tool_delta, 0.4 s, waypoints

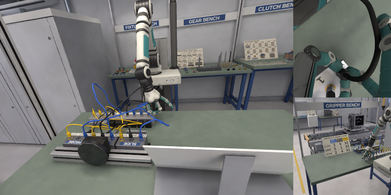R 20 418 706, 24 97 -3, -16 1 -99, 10, tips 0 -13 131, 89 -29 145, 9 9 131, -3 13 132, -89 -29 145. Base. Camera 473, -4 41 91, 99 11 0

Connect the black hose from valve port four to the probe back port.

R506492496500500500490t500510493i500500500m494494494r501490493l500500499
